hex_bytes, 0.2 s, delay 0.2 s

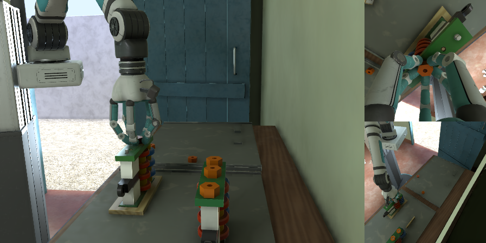R -113 207 770, 0 100 0, -93 0 37, 23, tips 0 -22 146, 19 -7 146, 11 14 146, -11 15 145, -19 -5 146. Base. Camera 358, -1 22 98, 100 3 0

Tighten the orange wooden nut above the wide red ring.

7FB7FD7FE80481881BF018008008008008008008038128037ED80B816800800800800800800
